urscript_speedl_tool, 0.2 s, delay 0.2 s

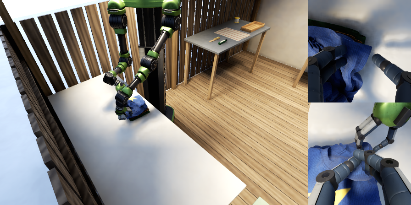R -286 987 1163, 35 56 -75, -87 -10 -48, 0, tips 0 -5 146, 12 -2 145, -12 7 149. L -276 1075 1064, 23 91 35, -77 39 -50, 42, tips 0 30 145, 12 -29 146, -12 -29 146. Base. Camera 1134, -4 66 75, 100 5 0

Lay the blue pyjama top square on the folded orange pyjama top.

speedl(in_tool([0.000, 0.000, 0.000, 0.00, 0.00, 0.00]), a=5) # right
rq_move(255) # right
set_thumb([0.000, 0.000, 0.000]) # right
set_index([0.000, 0.000, 0.000]) # right
set_middle([0.000, 0.000, 0.000]) # right
speedl(in_tool([0.000, -0.003, 0.001, 0.00, 0.00, 0.00]), a=5) # left
rq_move(174) # left
set_thumb([0.000, -0.013, 0.000]) # left
set_index([0.000, 0.014, 0.003]) # left
set_middle([0.000, 0.013, 0.000]) # left
set_base([0.000, 0.000, 0.00])
